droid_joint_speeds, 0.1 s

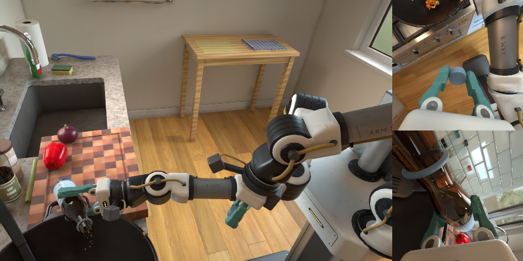R joints -56 100 -93 70 -11 -12 32, 744 -32 212, 99 -6 -9, 8 -21 97, 46. L joints -81 -10 -65 118 -13 52 160, 422 110 273, 25 -5 -97, -65 -75 -13, 28. Torso joints 751. Camera 629 392 715, -28 -75 -60, -95 28 9

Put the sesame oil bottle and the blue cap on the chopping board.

[0.02, -0.01, 0.01, -0.06, -0.01, 0.04, 0.00, 0.50, 0.00, 0.00, 0.00, 0.00, 0.00, 0.00, 0.00, 1.00, -0.001]
